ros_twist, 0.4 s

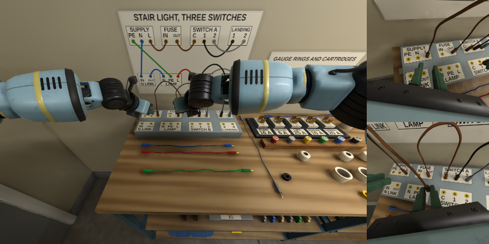R 629 -1 143, 62 24 -75, 35 -94 -1, 12. L 651 157 120, 61 -24 -75, -39 -92 -1, 23. Base. Head 0 42. Camera 195 0 464, 74 0 -67, 0 -100 0

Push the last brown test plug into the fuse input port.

right_twist: {linear: {x: 0.091, y: 0.119, z: -0.051}, angular: {x: 0.00, y: -0.02, z: 0.00}}
right_gripper: {position: 0.000}
left_twist: {linear: {x: -0.120, y: 0.050, z: 0.021}, angular: {x: 0.27, y: 0.19, z: -0.54}}
left_gripper: {position: 0.023}
cmd_vel: {linear: {x: 0.000, y: 0.000}, angular: {z: 0.000}}
head: {pan: 0.00, tilt: 0.00}
